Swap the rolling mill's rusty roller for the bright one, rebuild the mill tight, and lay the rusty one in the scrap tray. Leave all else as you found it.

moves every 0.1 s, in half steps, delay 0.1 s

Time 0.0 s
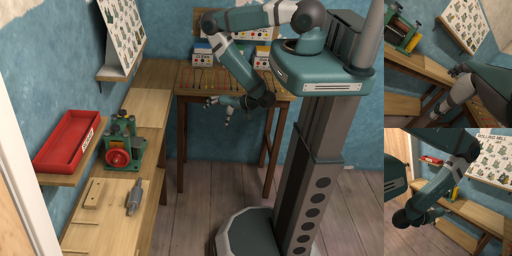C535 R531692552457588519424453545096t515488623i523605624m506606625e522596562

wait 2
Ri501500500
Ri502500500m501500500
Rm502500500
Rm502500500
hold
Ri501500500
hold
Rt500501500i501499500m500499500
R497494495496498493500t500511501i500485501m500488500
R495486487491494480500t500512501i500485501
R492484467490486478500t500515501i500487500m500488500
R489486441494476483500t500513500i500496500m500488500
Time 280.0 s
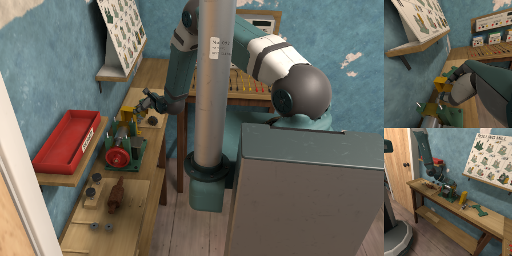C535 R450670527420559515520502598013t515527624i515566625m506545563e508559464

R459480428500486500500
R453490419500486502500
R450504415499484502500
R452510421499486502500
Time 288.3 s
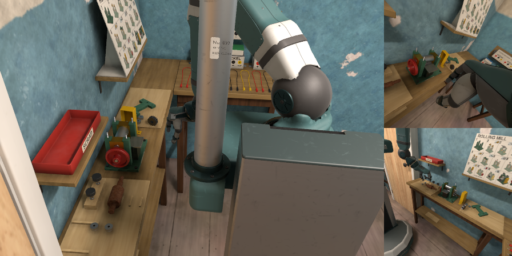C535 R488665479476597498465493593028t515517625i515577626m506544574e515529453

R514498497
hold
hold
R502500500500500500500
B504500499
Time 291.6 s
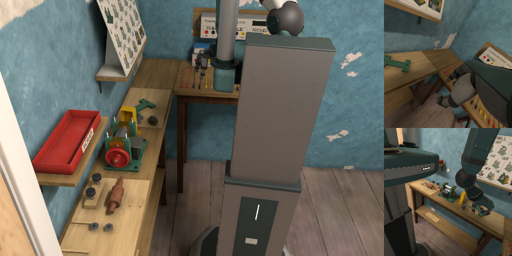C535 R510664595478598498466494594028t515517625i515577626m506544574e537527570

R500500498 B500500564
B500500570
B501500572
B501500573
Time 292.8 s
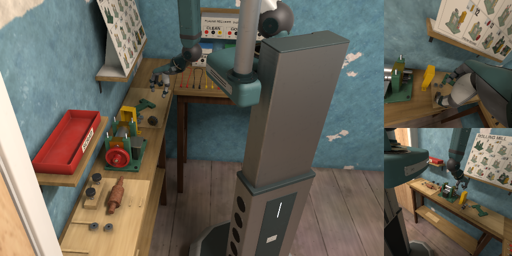C535 R469664550482598488423494563028t515517625i515577626m506544574e504527542

R501500504
hold
hold
R500500498
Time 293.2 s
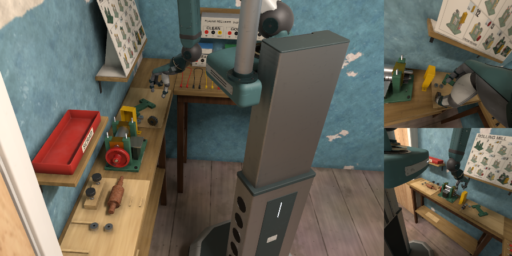C535 R469664550482598488423494563028t515517625i515577626m506544574e504527541

hold
hold
R496518507503496497500t500496500i500504500
R487538515509490494500t500491500i500508500
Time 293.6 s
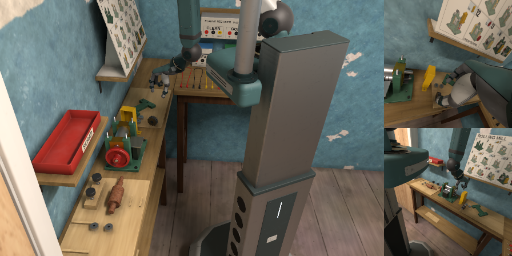C535 R469665550482598488422494563028t515517625i515577626m506544574e504527541

R480554526512486491500
R477568532516482488500
R476576535517480487500
R476578535517478487500
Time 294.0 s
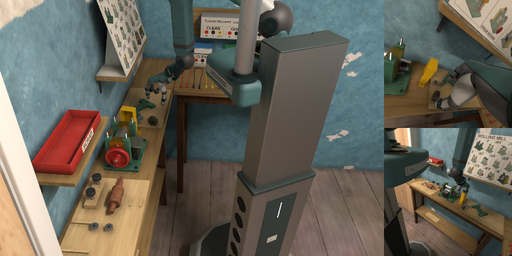C535 R465678557491600496415495552041t515509625i515584626m506544574e499537545

R478574534516478488500
R479570532514480488500
R482558525512484489500
R486544520508486492500
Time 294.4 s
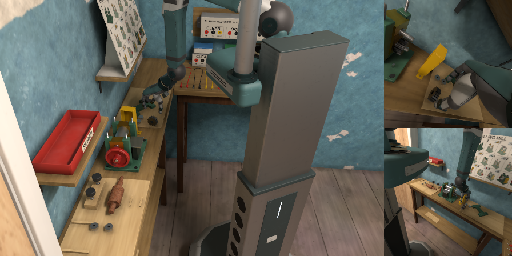C535 R460695564501600507408498538041t515508625i515585626m506544574e494553549

R491528515507492496500
R496516509504496499500
R499508504502498500500
hold
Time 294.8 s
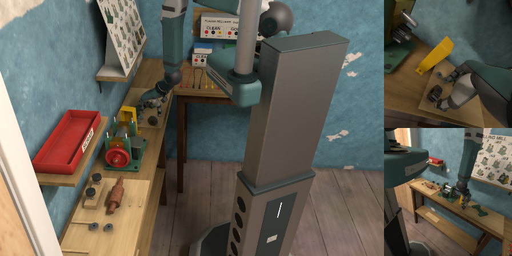C535 R459700567504599511405500533041t515508625i515585626m506544574e493560551

hold
hold
R505514497
R509528496
R507534496
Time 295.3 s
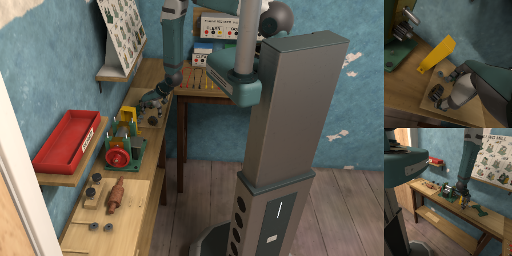C535 R459703566504599511405500533041t515508625i515585626m506544574e493561551

R504532499
R502526500
R502518500
hold
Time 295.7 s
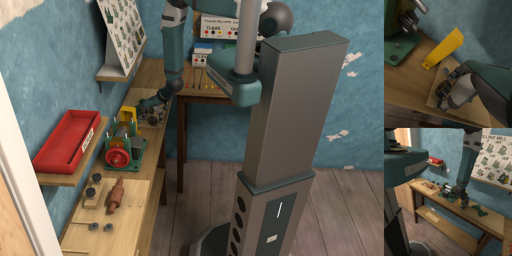C535 R460709566504599511405500533041t515508625i515585626m506544574e492568552

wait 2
R500500500t500505500i500497500
hold
Ri500497500
Rt500504500i500496500
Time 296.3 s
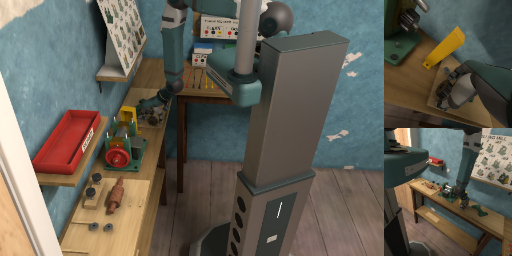C535 R460709566504599511405500533037t515511625i515583626m506544574e492569552

Ri500496500
Rt500503500i500495500
Rt500503500i500495500
Rt500504500i500494500
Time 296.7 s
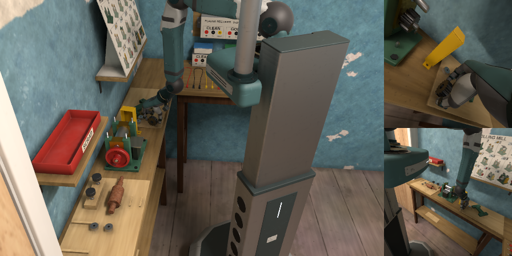C535 R460710566504599511405500533031t515515625i515578626m506544574e492569552

Rt500504500i500493500
Rt500505500i500493500
Rt500505500i500499500m500500501
Rt501504499i501493498
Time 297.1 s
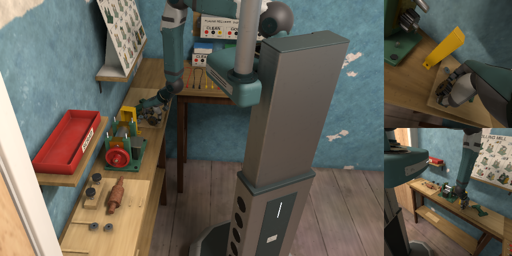C535 R460709566504599511405500533025t515519625i515573626m506544574e492569552

Rt501512497i502484496m500500498
Rt502520495i503475493m500500497
Rt502524494i503475493m500500497
Rm500500497
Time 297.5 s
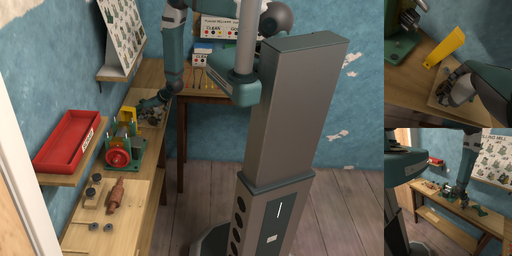C535 R460710566504599511405500533023t515520624i516571625m506544572e492569552

Rt502525494m500500497
Rm500500497
Rm500500497
R500486498
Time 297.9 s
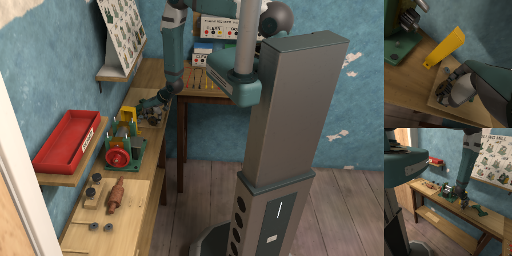C535 R460710566504599511405500533022t515520624i516570625m506544568e492569552

R499460496m500500497
R496438483500496500500
R491424457500488498500m500500497
R485422438500484498500
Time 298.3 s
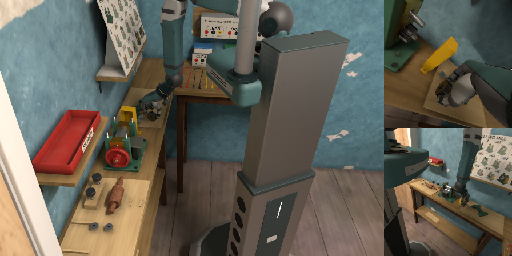C535 R459700563504599511405500530022t515520624i516570625m506544565e492561550

R477432432500482500500
R470448437500482500500m500501499
R469464448500484500500
R462480454500486498500
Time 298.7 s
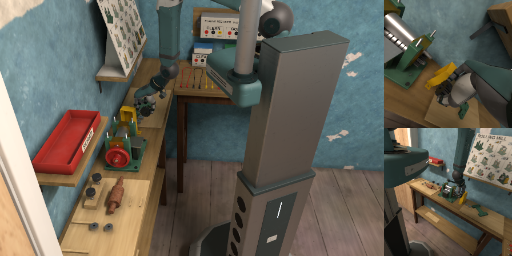C535 R454686550502599512402500517022t515520624i516570625m506544563e492547540

R445496452499486496500
R437512460499486494500
R440528476498490492500
R457528486
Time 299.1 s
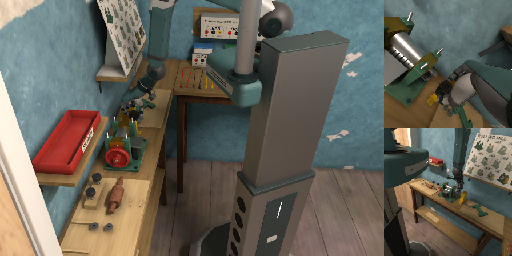C535 R442687541505599512400504507023t515520624i516570625m506545563e490547532

R480514484499498502500
R494502485500500506500
R500498490
hold
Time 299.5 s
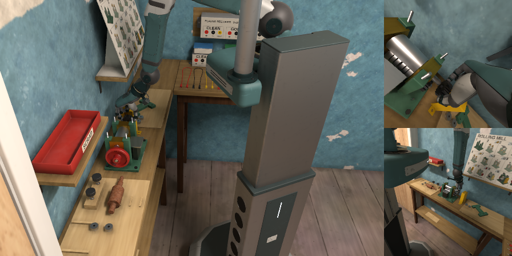C535 R438690539504599511400503506023t515520624i516570625m506545563e487552530

R500498500500500500500
R500498500
hold
hold
R498498499
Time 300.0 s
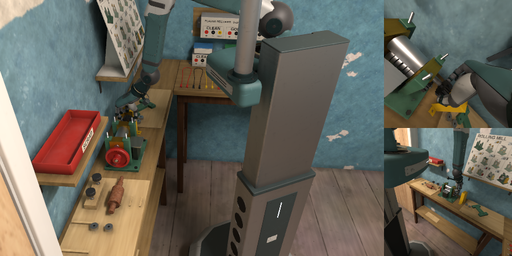C535 R438690538504599511400503506023t515520624i516570625m506545563e487552529

R495498495498502499500
R497498488498502500500
R501498485499500504500
R502498485500500506500
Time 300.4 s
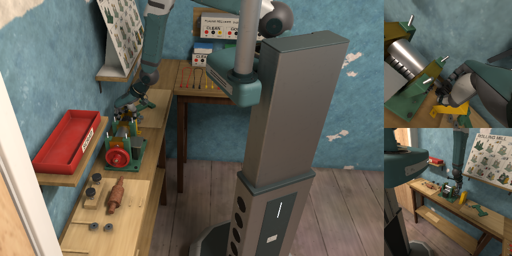C535 R437690537503599510400503506023t515520624i516570625m506545563e487552529

R501500487500500506500
R500500492
hold
hold
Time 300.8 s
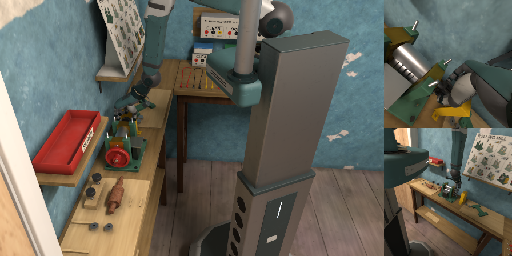C535 R437690534500600510400499506023t515520624i516570625m506545563e487552527

hold
R500500492499500502500
R500500484500500506500
R501500481498500507500
R500500484497500505500
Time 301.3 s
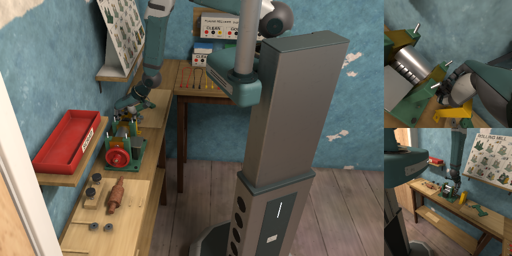C535 R437690533498600509400497506023t515520624i516570625m506545563e486552526

R501500485499500504500t504525494
R501500487
hold
R499500496500500500500
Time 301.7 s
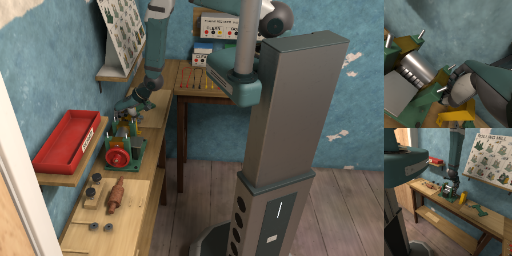C535 R437690530494600508400494506023t515520624i516570625m506545563e486553525

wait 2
R500502498t503519496i502482496
Rt501506499i501494499
Rt500499500i500501500
Rt500497500i500503500
Rt500495500i500505500
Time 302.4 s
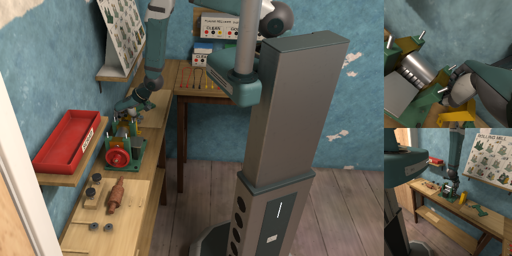C535 R437690529494600508400494506025t514518624i515571626m506545563e486553524

Rt501487500i500515500m500499505
Rt501489500i500512500m500500506
Rt501494500m500500506
Rt500500499m500500506
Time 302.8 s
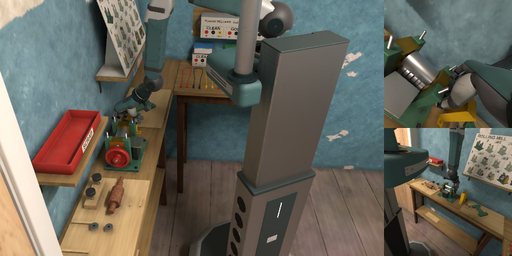C535 R437690529494600508400494506041t515508625i515584626m506544567e486553524

Rt500502500m500499505
hold
Rm500500502
hold
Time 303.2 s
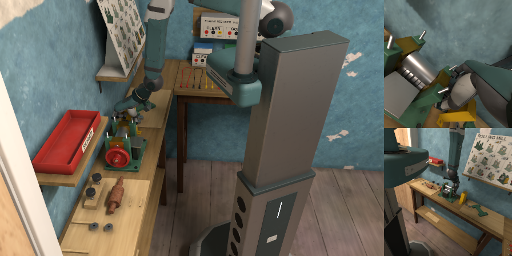C535 R437690529494600508400494506041t515508625i515586626m506543574e486553524

hold
R500474502
R503450505500502500500
R509446512500504502500
R513454517500504502500
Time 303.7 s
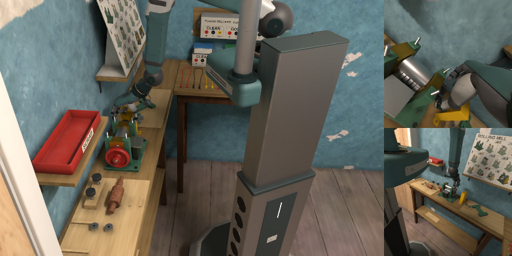C535 R437684530494600508400494507041t515509625i515586626m506544574e488548524

R515474519500504502500
R515492517500504502500
R511500510500502502500
hold
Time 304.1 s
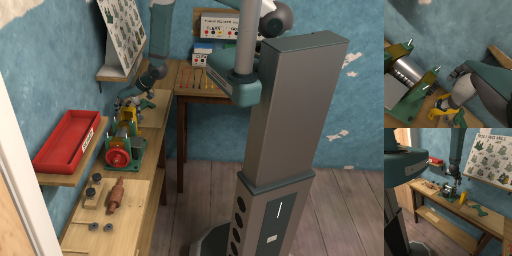C535 R440679533493599508401492510041t515509625i515586626m506544574e490542526

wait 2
Rt500499500i500501500m500500501
Rt500495501i502506501m500501512
Rt500488500i505513500m499513534
Rt500483499i506516499m499544547
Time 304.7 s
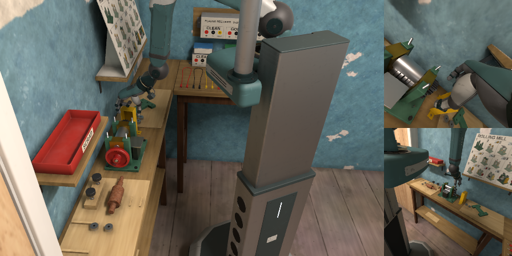C535 R440679534492599509401492510043t515507625i515587626m506543577e490542527

Rt500484498i507514498m501558538
Rm502548517
Rm501527502
hold
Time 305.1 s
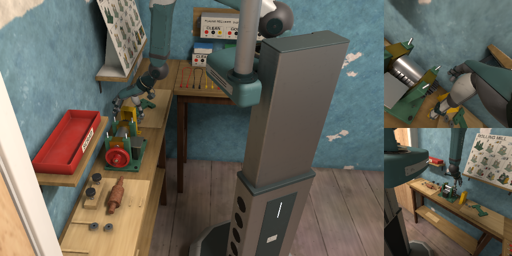C535 R440679534492599509401492510096t515489623i523605624m506596626e490542527

hold
hold
R499510523502504508500t500510501i500494501m500494500
R497518544503508514500t500516501i500488501m500488500
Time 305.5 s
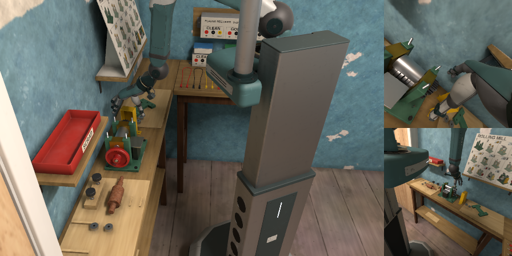C535 R440679534492599509401492510096t515488623i524605624m506606625e490542527

R494514549503508514500t500514501i500489500m500488500
R491508548504508509500t500506500i500493499m500495500
R488506552504508507500t500502500i500499499m500495500
R485504555503510505500t500503500i500501500m500498500
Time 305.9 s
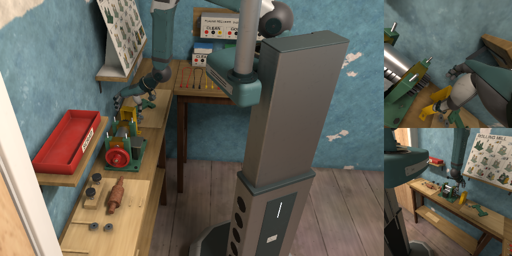C535 R439682543484598512403483515076t515502624i524592626m506594625e489548533

R485502549501508504500t500508500i500499500m500496500
R488502536500506502500t499500500i500498500
R496502517t500498500
hold
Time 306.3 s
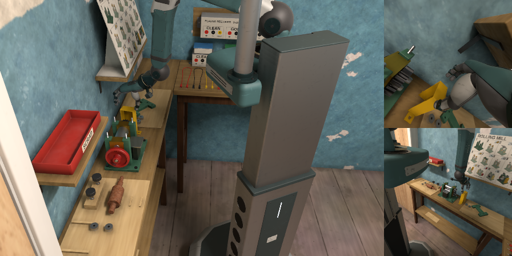C535 R435683553482597514404480521069t515507624i524591625m506591625e490550538

hold
R500500502
hold
hold
R503518497
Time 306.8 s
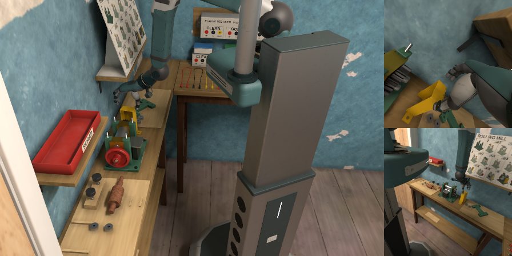C535 R435683554482597515404480521072t515504624i524591625m506590625e490551538

R507536496
R505536497
R502524500
R500512500
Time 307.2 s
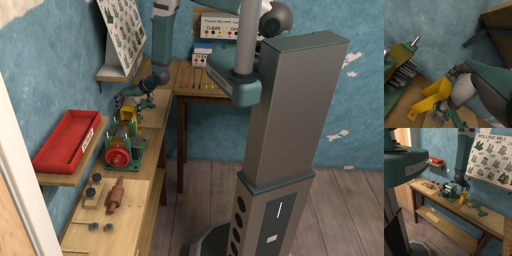C535 R436688554483597515404480521072t515504624i524590625m506590625e489556538

hold
hold
Rt500505500i500495500m500495500
hold
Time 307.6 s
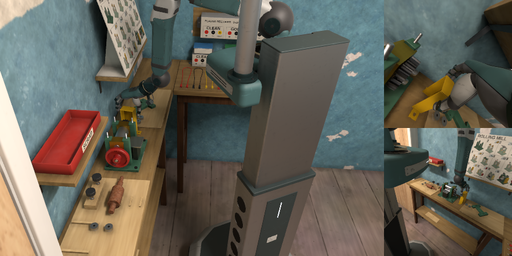C535 R436690554482597515404480521072t515504624i524590625m506590625e488557539

Rt500505500i500495500m500495500
Rt500505500i500495500m500495500
Rt500505500i500495500m500495500
Rt500505500i500495500m500499500
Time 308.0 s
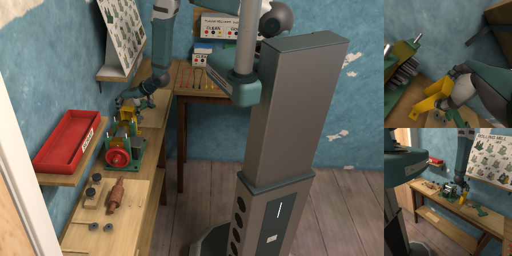C535 R436690554482597515404480521059t515510624i524584625m506584625e488557539

Rt500499500i501500500
Rt500507500i500497500m500497500
Rt501515499i499493500m500492499
Rt501521497i499490499m500490498
hold
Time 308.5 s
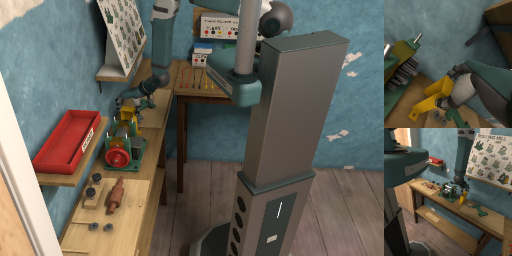C535 R436690554482597515404480521055t515512624i524582626m506582625e488557539

Rt501520497i499489499m500489498
hold
hold
R502482493502498501500
R504464483502496501500
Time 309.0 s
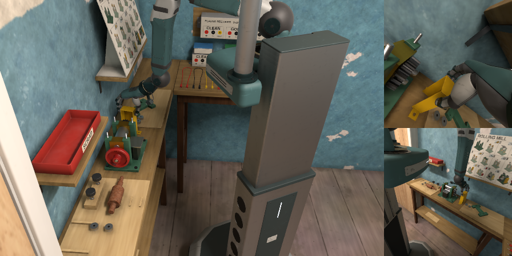C535 R436690553483597515404480521054t515513624i524581626m506582625e488557539

R508460459500492500500
R511464437500488500500
R509474436500488502500
R504486441500488500500
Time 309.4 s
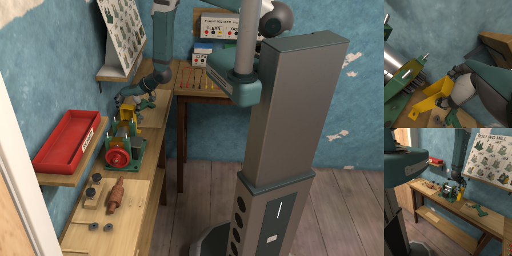C535 R438682543481597514403479514054t516513624i524581626m506582625e489550534

R500496451500490500500
R501500461500492500500
R499500469500494500500
R499500480500496500500
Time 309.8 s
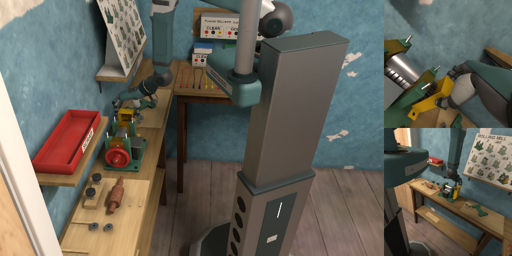C535 R438681534480597513403479507054t516513624i524581626m506582625e488548527

R500500490
hold
hold
R500502498498500499500
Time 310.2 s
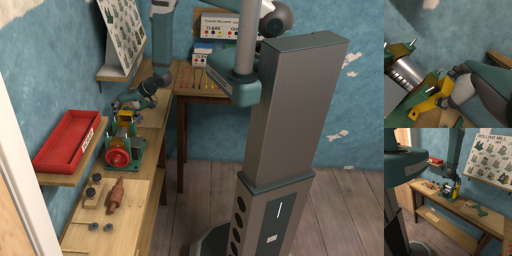C535 R438681532479597512402479505054t516513624i524581626m506582625e488548526

R497506497497502495500
R498508499
R500510500
R500508500
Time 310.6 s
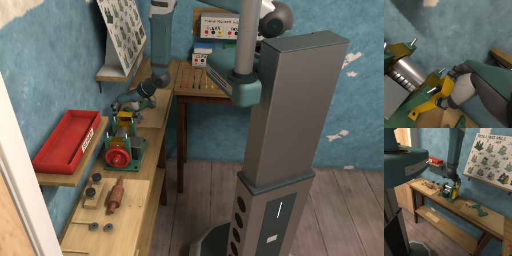C535 R437683531482598511402481507054t516513624i524581626m506582625e488549525

R500504500
hold
hold
hold
R500508500
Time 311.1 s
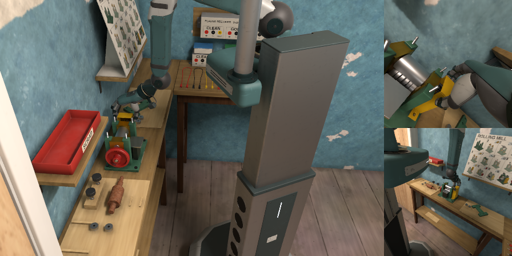C535 R437684531482598511402481507054t515513624i524581626m506582625e487550525

R500516500
R502516500
R502510500
hold
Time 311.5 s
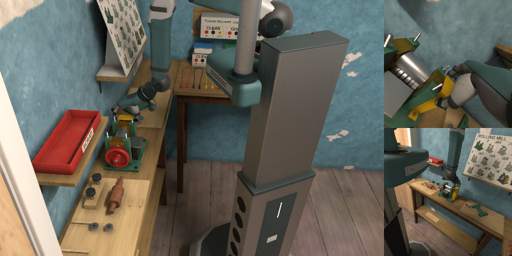C535 R437687531482598511402481507054t515512624i524581626m506581625e486552526

hold
R500504500t501516498i499492499m500492499
Rt500505500i500497500m500497500
Rt500499500i500501500m500501500
Rt500497500i500503500m500503500
Rt500495500i500505500m500505500
